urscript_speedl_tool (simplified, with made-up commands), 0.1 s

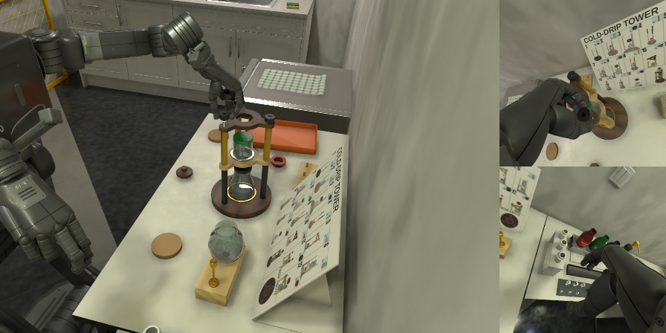R -273 461 373, 0 100 0, 83 0 -56, 69, tips 16 5 124, 21 90 125, 4 89 125, -10 40 66, -21 39 60. L -48 465 825, -7 100 -6, -97 -8 -22, 21, tips 15 -29 126, 23 -67 124, 3 -64 123, -10 -40 66, -22 -39 60. Base. Camera 803, 3 61 79, 100 -4 0

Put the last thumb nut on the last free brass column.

right: speedl(in_tool([0.000, 0.000, 0.000, 0.00, 0.00, 0.00]), a=5)
right: rq_move(71)
right: set_thumb([0.000, 0.000, 0.000])
right: set_index([0.000, 0.000, 0.000])
right: set_middle([0.000, 0.000, 0.000])
right: set_ring([0.000, 0.000, 0.000])
right: set_little([0.000, 0.000, 0.000])
left: speedl(in_tool([0.000, -0.004, 0.022, 0.00, 0.00, 0.00]), a=5)
left: rq_move(238)
left: set_thumb([0.000, 0.000, 0.000])
left: set_index([0.000, 0.000, 0.000])
left: set_middle([0.000, 0.000, 0.000])
left: set_ring([0.000, 0.000, 0.000])
left: set_little([0.000, 0.000, 0.000])
set_base([0.000, 0.000, 0.00])
